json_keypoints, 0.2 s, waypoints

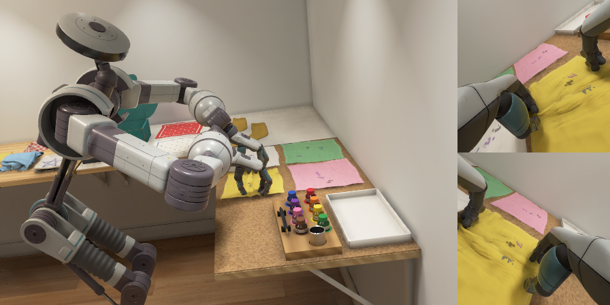R 614 -48 21, 1 1 -100, 100 -5 1, 44, tips 21 22 153, 30 82 156, 6 89 154. L 624 158 19, 0 0 -100, -100 5 0, 15, tips 22 -42 150, 29 -69 151, 6 -86 153. Base. Camera 589 -1621 759, -3 94 -34, 99 -2 -13
{"right": {"points": [613.3, -49.0, 141.0, 582.6, -46.1, 20.8, 646.1, -49.3, 21.3], "thumb": [21.5, 21.6, 153.3], "index": [29.8, 81.8, 155.8], "middle": [5.6, 89.3, 153.9]}, "left": {"points": [624.1, 159.0, 138.6, 606.7, 159.4, 18.6, 641.8, 157.6, 18.6], "thumb": [22.3, -42.1, 150.1], "index": [29.3, -69.2, 151.4], "middle": [5.7, -86.1, 153.0]}, "base": [0.0, 0.0, 0.000]}

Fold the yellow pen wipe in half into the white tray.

{"right": {"points": [612.2, -48.2, 136.5, 587.6, -46.4, 16.6, 636.1, -48.5, 16.4], "thumb": [21.8, 21.8, 153.2], "index": [29.8, 72.5, 154.9], "middle": [5.5, 88.7, 153.8]}, "left": {"points": [624.6, 159.0, 136.6, 614.5, 158.7, 16.6, 634.5, 157.6, 16.6], "thumb": [23.3, -56.1, 146.1], "index": [29.3, -60.2, 149.4], "middle": [5.7, -79.1, 152.1]}, "base": [-0.5, -0.4, 0.000]}
